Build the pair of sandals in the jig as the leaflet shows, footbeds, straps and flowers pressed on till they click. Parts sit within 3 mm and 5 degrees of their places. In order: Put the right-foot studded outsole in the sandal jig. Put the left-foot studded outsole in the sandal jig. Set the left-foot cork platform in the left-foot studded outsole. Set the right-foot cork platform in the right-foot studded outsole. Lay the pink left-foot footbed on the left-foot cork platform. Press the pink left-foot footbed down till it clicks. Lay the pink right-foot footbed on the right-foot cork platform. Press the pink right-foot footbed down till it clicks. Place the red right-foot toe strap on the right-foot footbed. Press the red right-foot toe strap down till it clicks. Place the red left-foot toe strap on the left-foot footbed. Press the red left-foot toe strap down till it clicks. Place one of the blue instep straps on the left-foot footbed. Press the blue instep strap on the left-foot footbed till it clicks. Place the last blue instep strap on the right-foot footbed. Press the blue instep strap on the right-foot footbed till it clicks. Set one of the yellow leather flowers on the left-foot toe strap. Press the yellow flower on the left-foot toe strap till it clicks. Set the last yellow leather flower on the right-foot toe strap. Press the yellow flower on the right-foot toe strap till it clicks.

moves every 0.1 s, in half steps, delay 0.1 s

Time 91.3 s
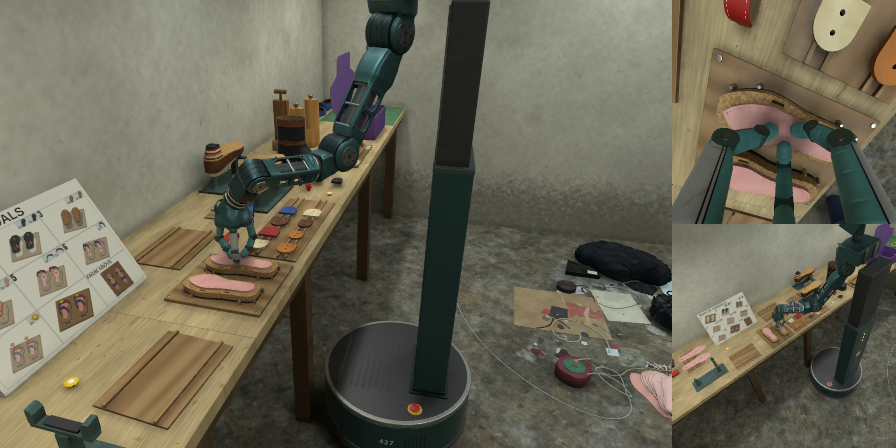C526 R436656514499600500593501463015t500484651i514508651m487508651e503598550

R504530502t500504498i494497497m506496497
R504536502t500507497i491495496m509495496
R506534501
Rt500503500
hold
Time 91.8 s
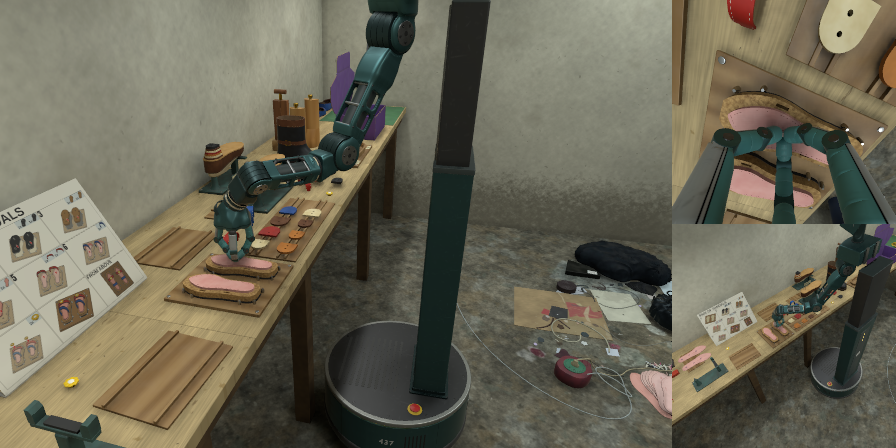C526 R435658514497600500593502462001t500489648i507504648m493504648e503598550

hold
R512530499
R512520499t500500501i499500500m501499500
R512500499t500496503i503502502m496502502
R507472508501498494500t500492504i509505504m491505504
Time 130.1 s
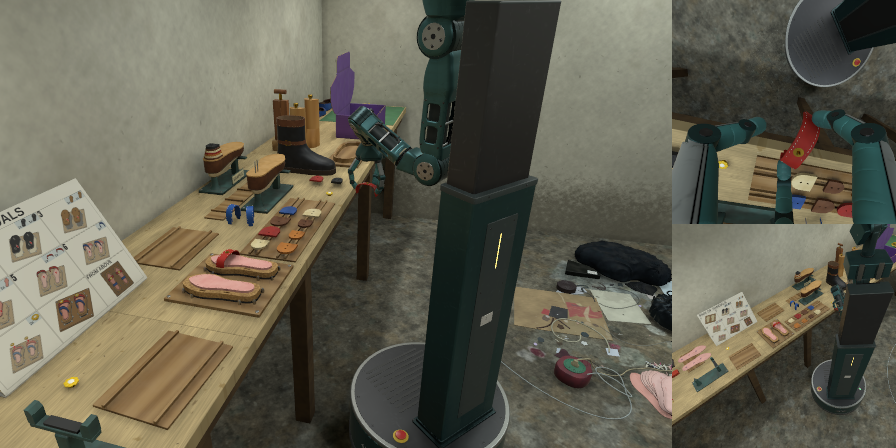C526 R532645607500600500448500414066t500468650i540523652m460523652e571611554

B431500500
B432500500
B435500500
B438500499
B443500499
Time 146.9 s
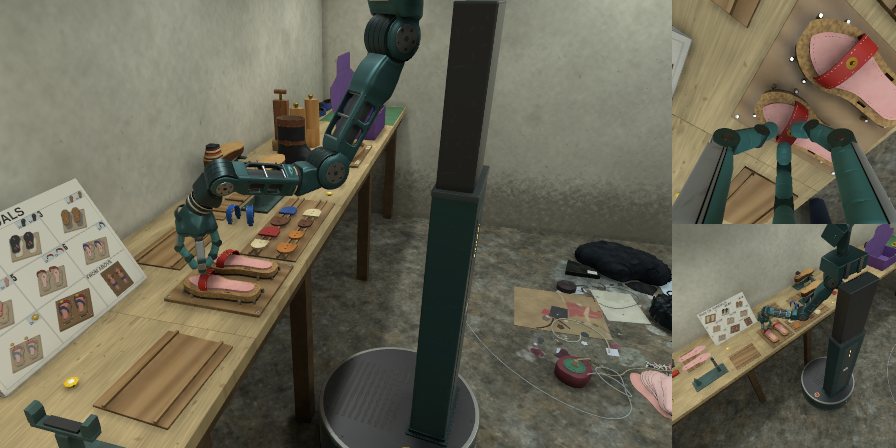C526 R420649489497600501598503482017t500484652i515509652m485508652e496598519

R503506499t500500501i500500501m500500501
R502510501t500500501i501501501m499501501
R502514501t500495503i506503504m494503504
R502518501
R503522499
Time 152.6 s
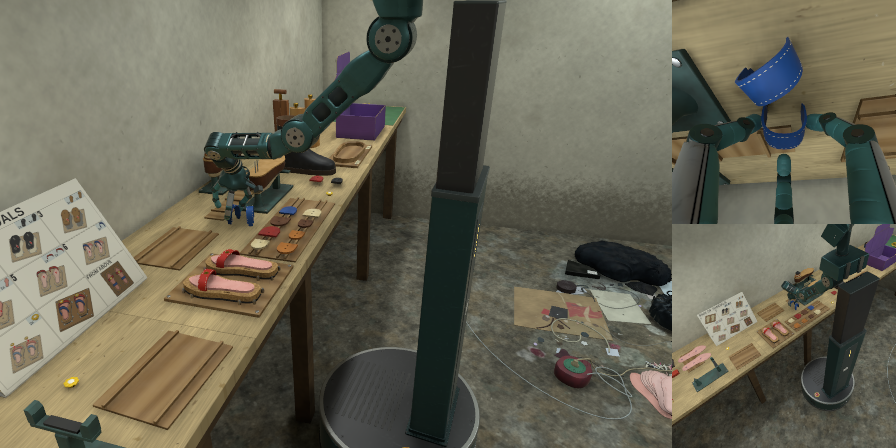C526 R414659593473596512421485441055t500464653i532518653m469518653e477587558

Rt500505497i491495496m505497497
Rt500510495i484491493m510494495
Rt500514495i483490493m513493495
Rt500515496i483490494m510494497
hold
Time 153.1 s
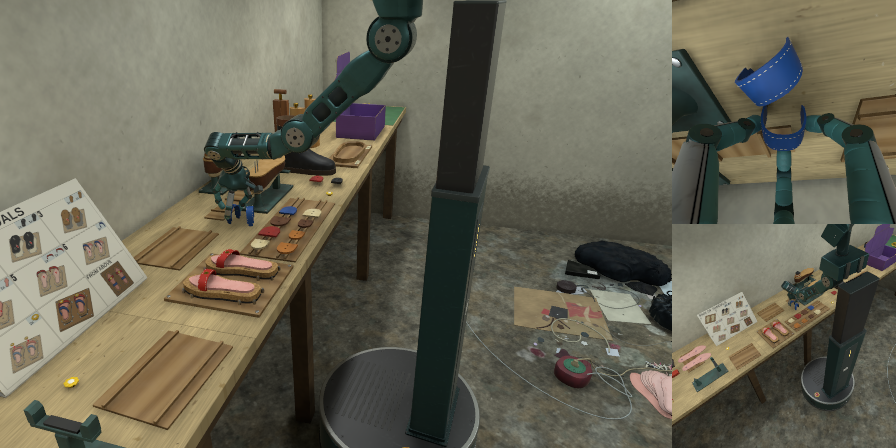C526 R414659593473596512421485441044t500465652i530517652m481511648e477587558

hold
hold
R500486500503500506500
R501470498505502516500
R506458489506510531500
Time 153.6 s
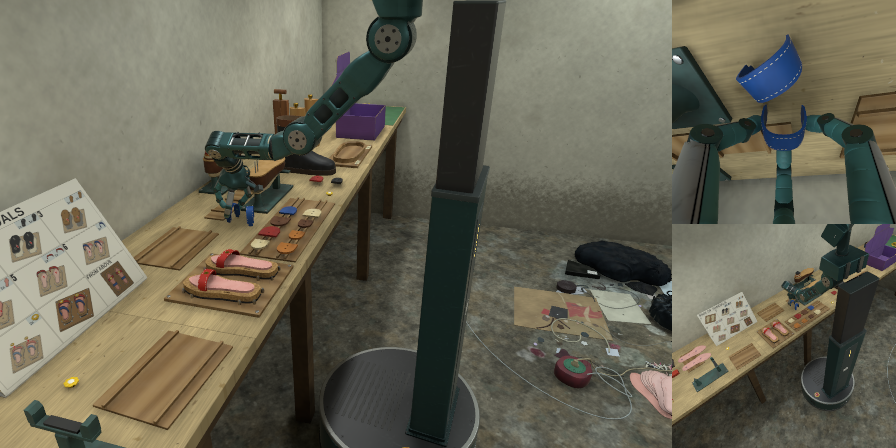C526 R414657593470594513421483440041t500465652i530517652m485509647e479588558

R509452480507518542500
R515448460502530547500
R518448442494542549500
R519456431489546546500
R519466424483548543500
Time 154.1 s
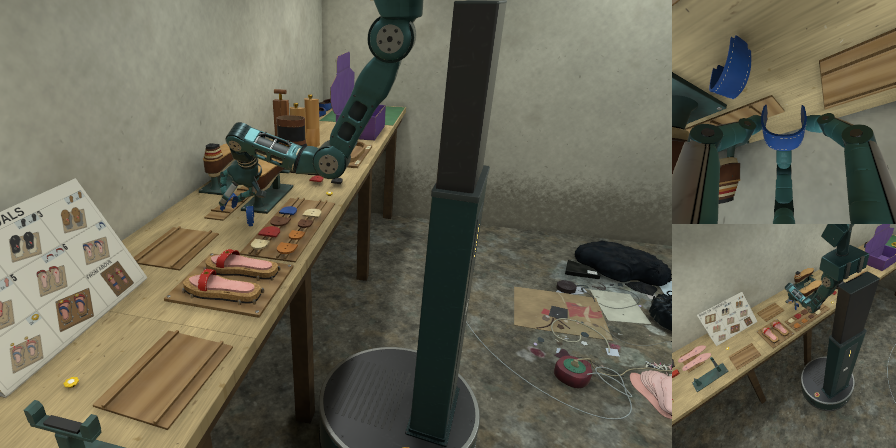C526 R417643583441576527421452462041t500465652i530517652m485509647e499603550

R520472417479548539500
R521476416475548534500
R521480416472548530500
R520484413471548525500
R521488411468548521500
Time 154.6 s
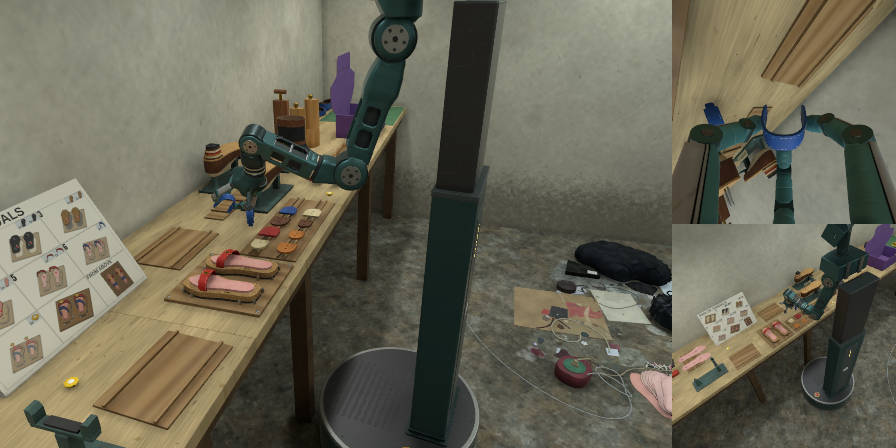C526 R422635561434562542436424511041t500465652i530517652m485509647e511607541

R520490413468548517500
R520492413467550511500
R519494415466550509500
R518496416466550504500
R517498418468552501500
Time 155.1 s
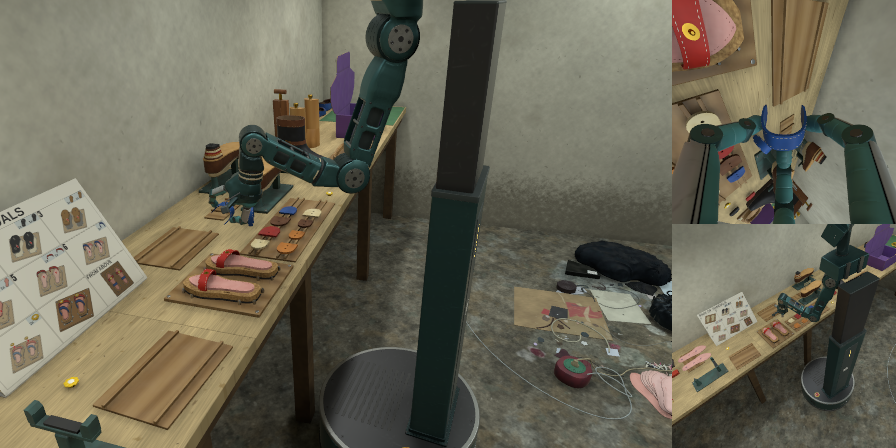C526 R428633537448569551462428558041t500465652i530517652m485509647e510607535

R516500420468552496500
R517502423468552492500
R515504426471552487500
R515506431473554483500
R514508432476554482500
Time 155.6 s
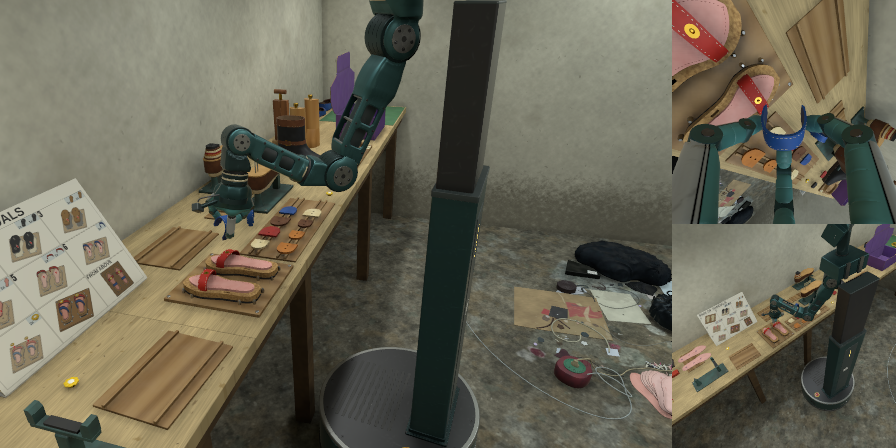C526 R434634515479585547495451587041t500465652i530517652m485509647e501603528

R513512434476554480500
R511514438477554479500
R512514440478554477500
R513518443478554477500
R513524446477554479500
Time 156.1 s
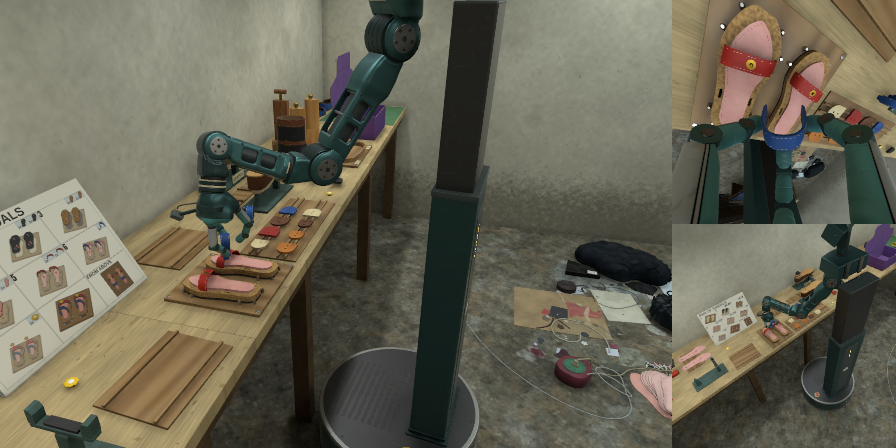C526 R438638496518594529533466588041t500465652i530517652m485509647e492597522

R511530449474552486500
R512534457473548495500
R512534470476538503500
R508530481481524510500
R503518490491512509500
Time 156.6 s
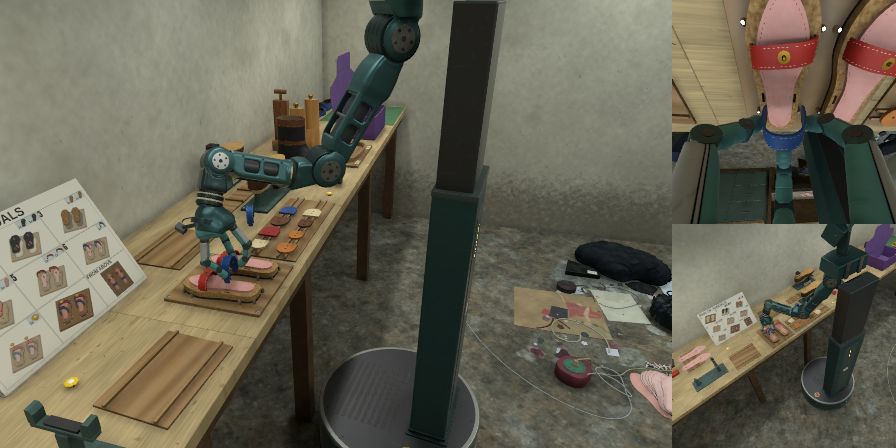C526 R442647484531595496566482573041t500465652i530517652m485509647e494599524

hold
R498502499499500502500
R499502502
hold
hold
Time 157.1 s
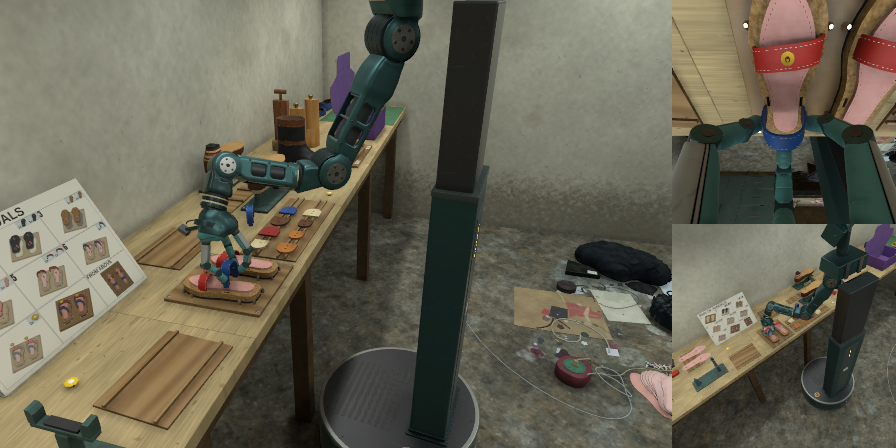C526 R441648483528596492569486571041t500465652i530517652m485509647e498601526

hold
R500502500
R500506500
R502510501499500502500
R504512500
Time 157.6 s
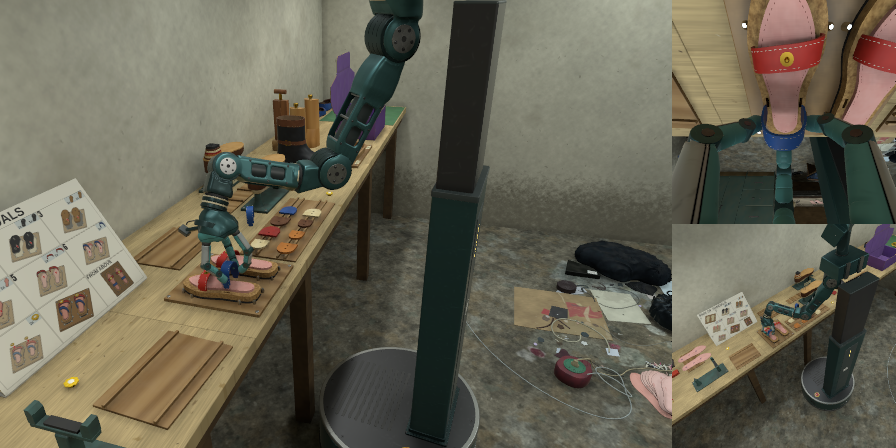C526 R442649483528596492569486571041t500465652i530517652m485509647e498601526

R502510501
R500510500
R500512500
R500512500
R500510500
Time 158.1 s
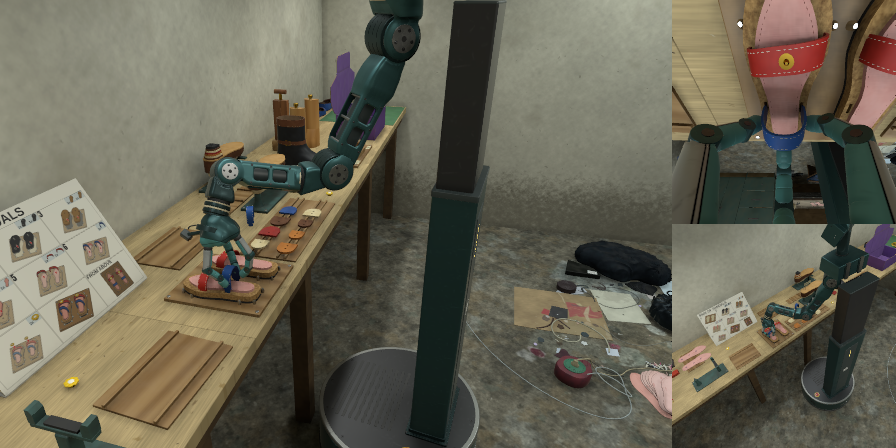C526 R442652483527596492569486571041t500465652i530517652m485509647e499601526

R500510500
hold
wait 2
Rt500508498i491494497
Rt500501500i499499500
Rt500499500i501500500m499500500
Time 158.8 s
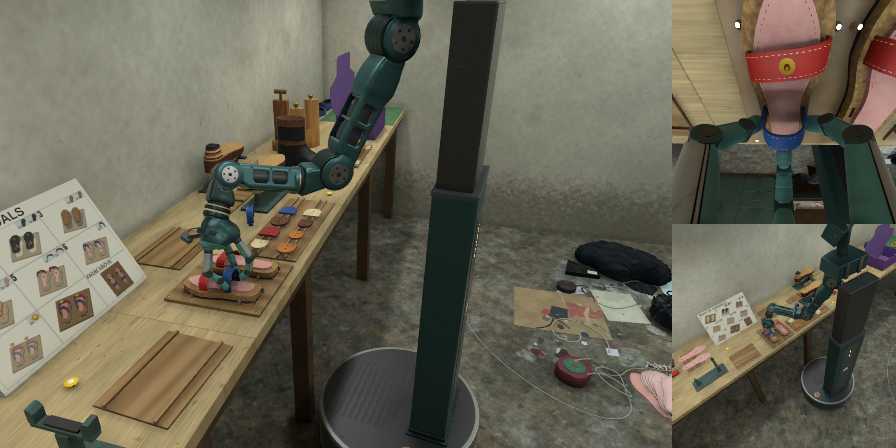C526 R442654483527596492569486571041t500465652i530517652m485509647e499601526

Rt500499500i501501500m498501500
Rt500498500i501501500m497502501
Rt500498500i502501500
Rt500493500i505503500m488507503
Rt500495500m485509504
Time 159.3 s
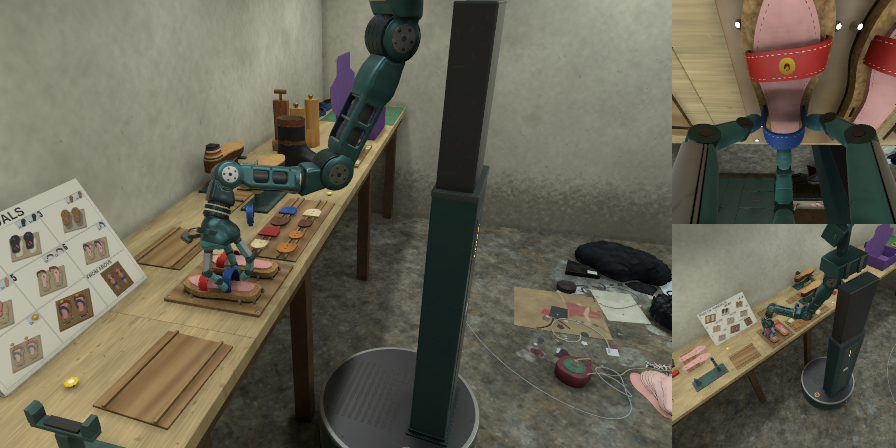C526 R442654483527596492569487571047t500462653i533519653m483510648e499601526

Rt500498500i502501500m486508504
Rm491505502
R500496500m495503501
R500486500
R500474500m498501500
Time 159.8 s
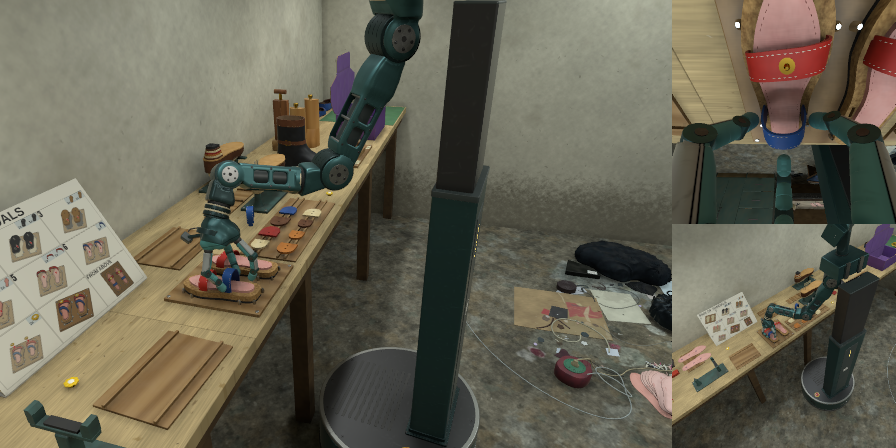C526 R442654483527596492569486571065t500458653i536521653m466519652e499601526

R502466501
R502462501t500505500i496497500m504498500
R500466500t500511500i491495500m509495500
R498476499499500502500t500512500i489494500m510494500
R498488499500500504500t500513500i489494500m510494500
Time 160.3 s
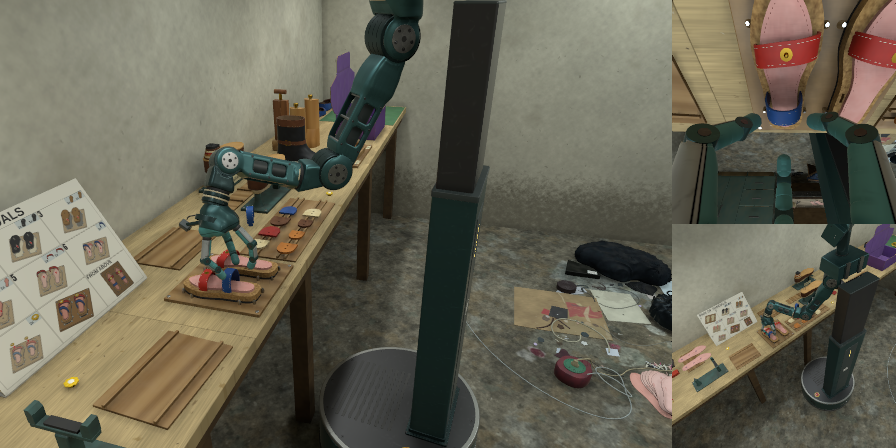C526 R442645483527596492569487571057t500463653i532519653m468518652e498601526

R499498502502500508500t500512500i489494500m510494500
R499500502505500512500t500513500i489494500m510494500
R497500501507500517500t500506500i490494500m510494500
R496502500507500520500t500506500i495497500m504498500
R497504501506500522500t500501500m502499500
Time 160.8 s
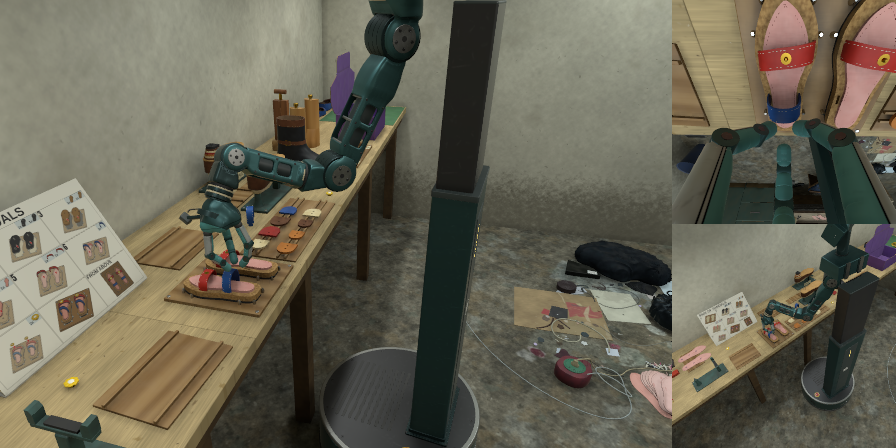C526 R441643483517598495570492571021t500482653i516509653m483510653e501602526

R497504501506500519500t500505498i495497497m504498498
R498506499505500516500t500501500i499499500m501499500
R498510499503500511500t500504499i496497498m504498498
R500514500502500505500t500507497i492495496m508495496
R499516502501500503500t500499501i501501501m500500501
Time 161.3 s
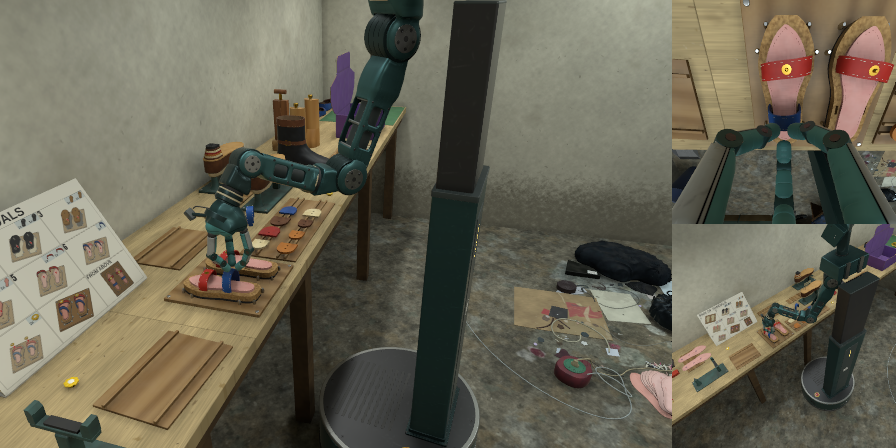C526 R440645483501600500571499571012t500486652i512507652m487507652e507605527

R502516501t500497501
R504522502t500494503
R503528504t500494503i507504504
R504534505t500493503i508504504
R504536505i509505505
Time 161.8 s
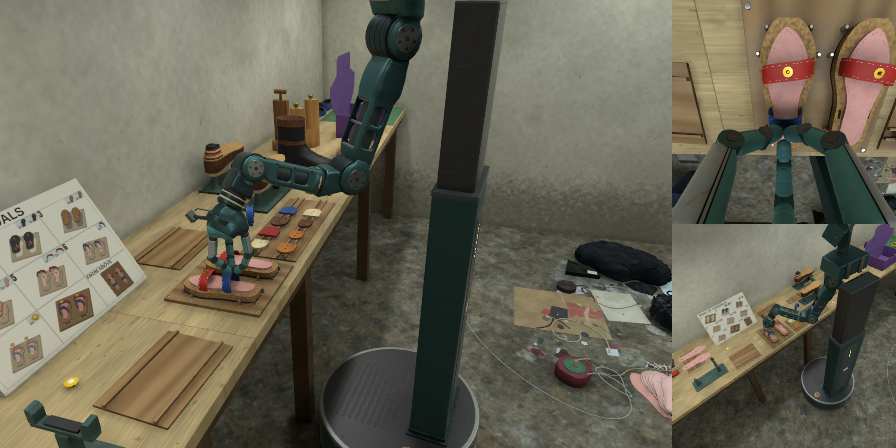C526 R440647483498600499571502571006t500489651i508504649m488507652e508605527

Rt500492504i510506506
Rt500491504i511506506
Rt500490505i512507507
Rt500489505i513508507
R504524505t500488506i514508508
R504502505i515509508
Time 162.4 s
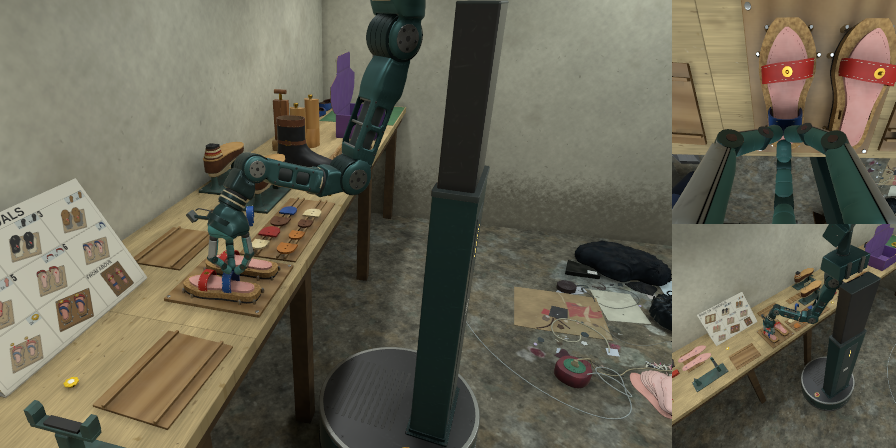C526 R440647483497600499571503571006t500489650i508505649m488507653e509606527

R503478515t500489505i516509508
R499456536502496496500t500503499i516509507
R499446565500492496500t500503497i502501499m496502500
R499456598500488496500t500497497i500500496m491505500
R497472619501486494500t500489498i503502496m487507500
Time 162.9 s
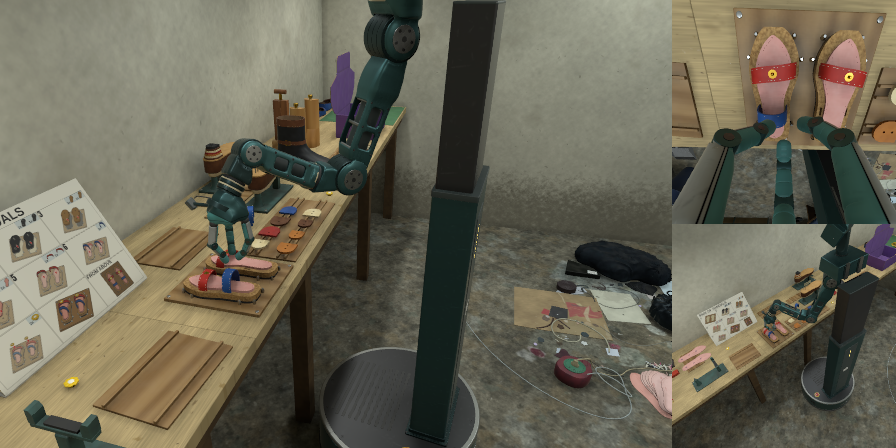C526 R440639491501600500568499573024t500481654i523513657m487508653e507606530

R494484624501486494500t500485499i510506497m485509500
R492490623501486494500t500483500i514508499m484509500
R494496624501486494500t500485500i514508500m486508500
R494498624501486494500
R496500625501486494500m495503500
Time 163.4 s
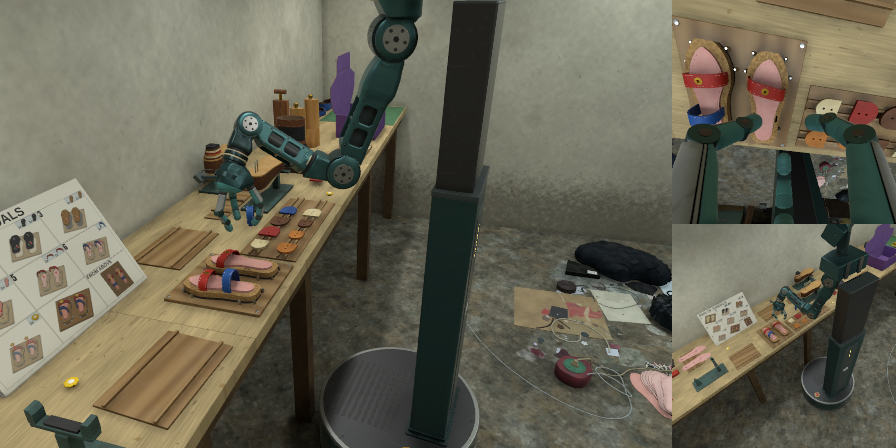C526 R439635525506600500558496581062t500460653i534520653m466519653e505606541

R494502624501486494500
R494506624501486494500
R494508624499488497500
R494512624501492503500
R496516621503494504500
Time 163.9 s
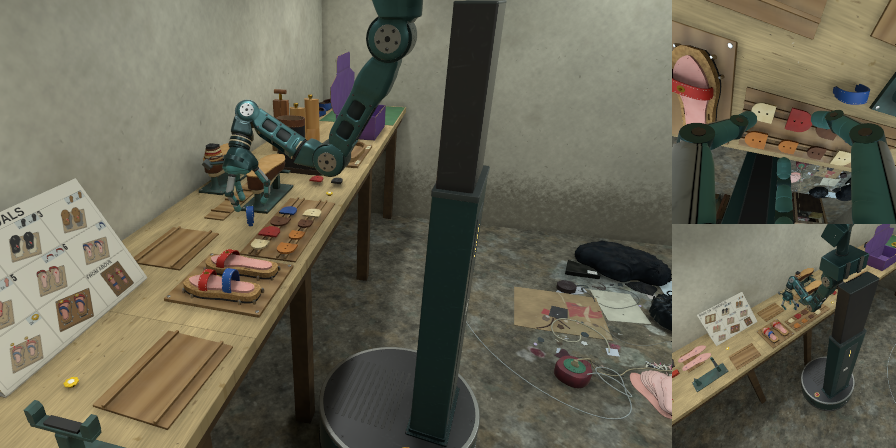C526 R437636559510600500547495588072t500455653i539522653m462522653e498602555

R497520614503492499500
R498522597503490495500
R497520564500490491500
R497516535499492493500
R498506512500496496500
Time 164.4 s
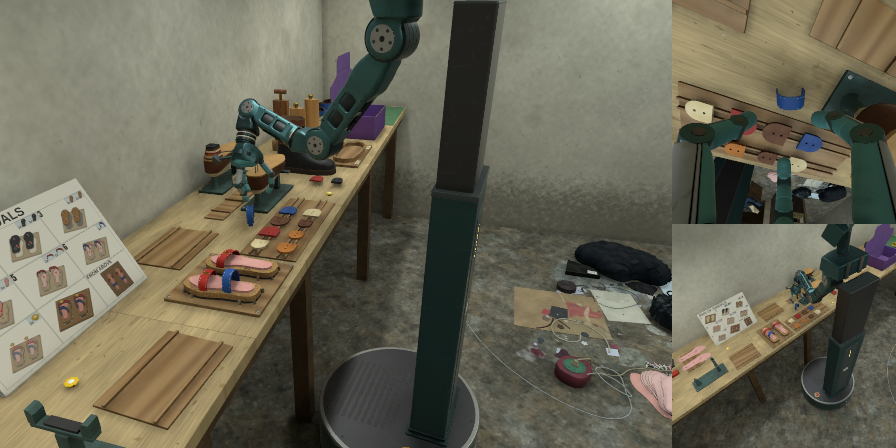C526 R437641587512599501539494592072t500455653i539522653m462522653e492595568

hold
hold
hold
R500508500504504502500
R497514501504506500500
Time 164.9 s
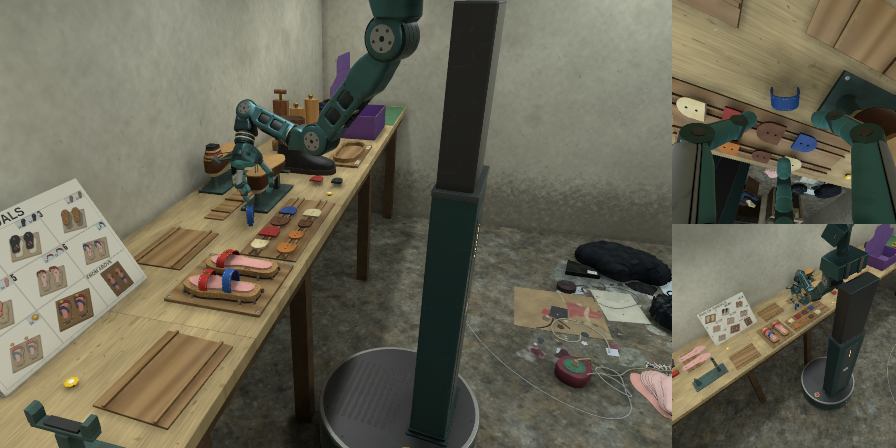C526 R437642589514599502537493592072t500455653i539522653m462522653e490593569

R497520501502502488500
R497526501501496478500
R496544500500496479500
R496560498500498487500
R498554499501500494500
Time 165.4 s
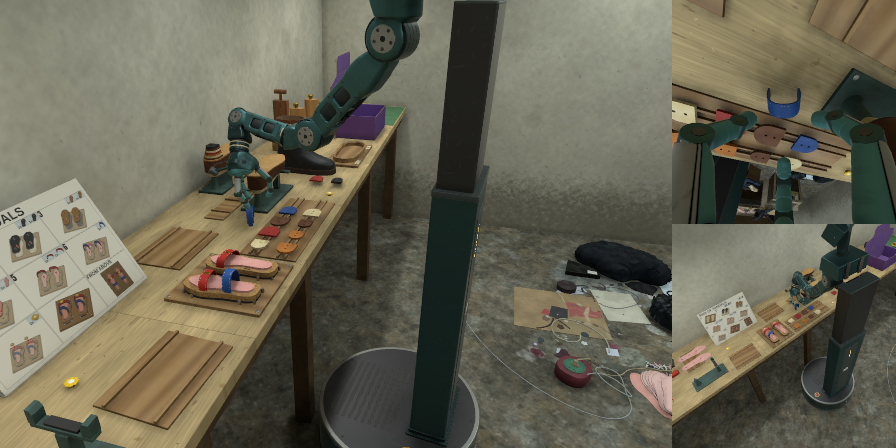C526 R436649589526597503537487592072t500455653i539522653m462522653e485589570

R500536500501500498500
R502522501
R500514500
R500508500
hold
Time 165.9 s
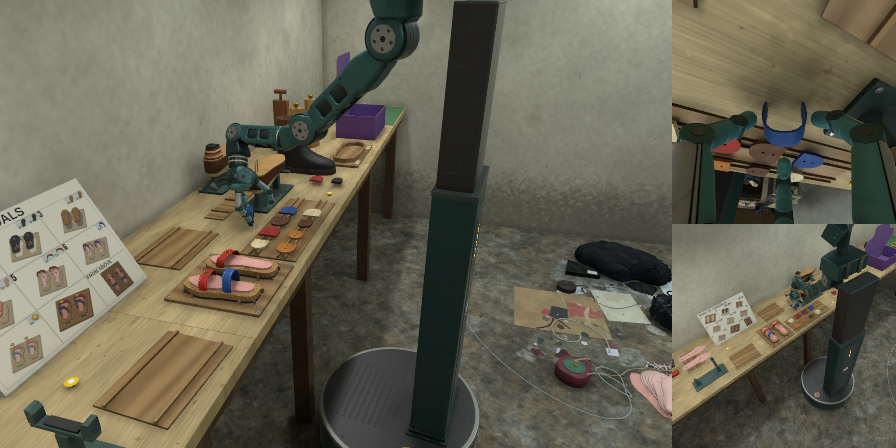C526 R436659589529596504536485592072t500455653i539522653m462522653e482586571

hold
Rt500503500i497498500m503499500
Rt500509500i492496500m507496500
Rt500512500i489494500m511494500
Rt500512500i489494500m511494500
Rt500502499i497498499m503498499
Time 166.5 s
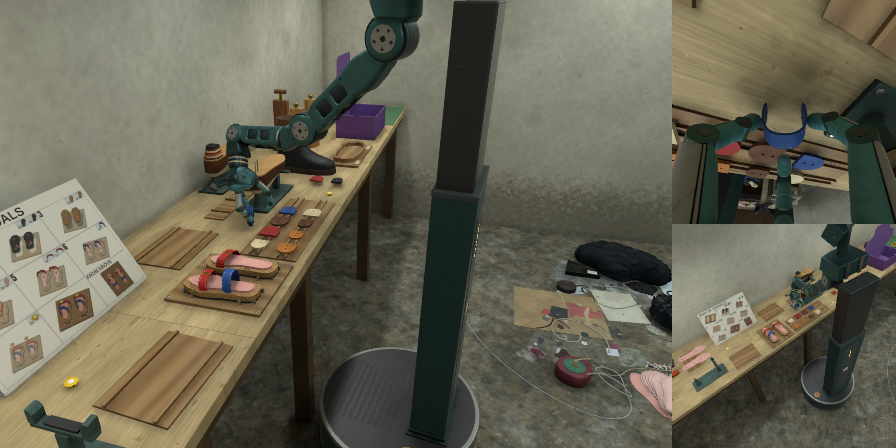C526 R436659589529596504536485592058t500463653i533519653m467519653e482586571

Rt500506497i491495496m506497497
Rt500511496i485491494m510494495
Rt500514496i483490494m512493495
Rt500515496i483490494m510494497
hold
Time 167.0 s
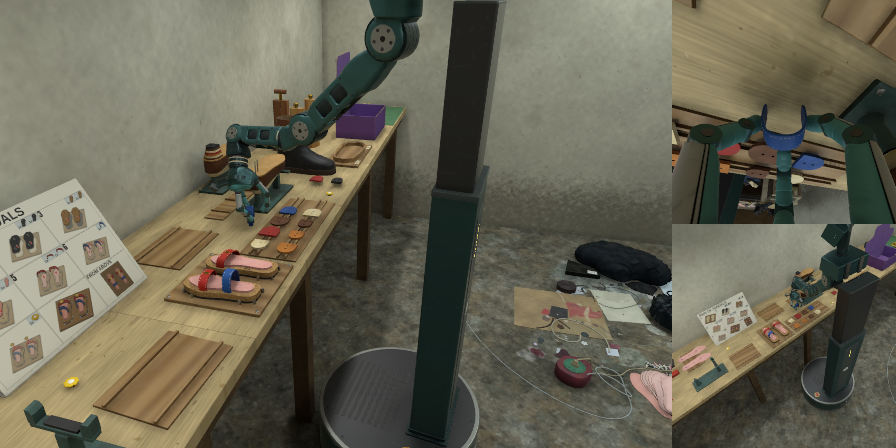C526 R436659589529596504536485592045t500465652i530517652m481511648e482586571

hold
hold
R499480497
R501458489500502500500
R506450460500506500500
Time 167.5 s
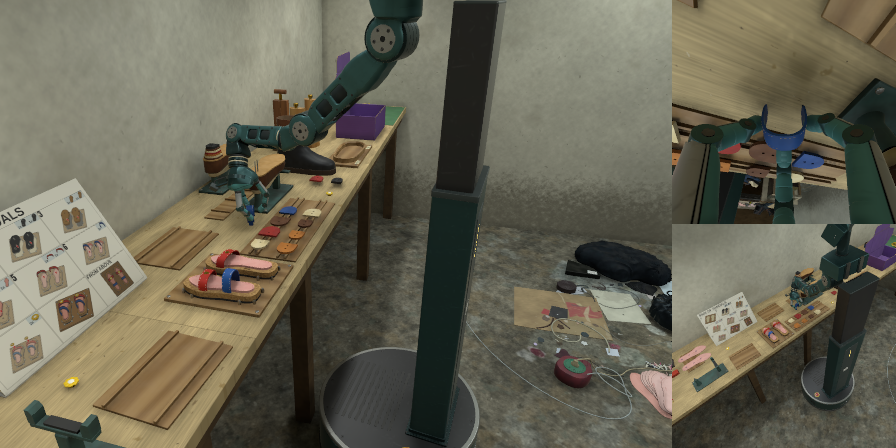C526 R436657589529596504536485592040t500466652i530517652m486508647e483587571

R513452430500510500500
R517460409500514500500
R519468401500516500500
R519476399500516500500
R516484399498516499500
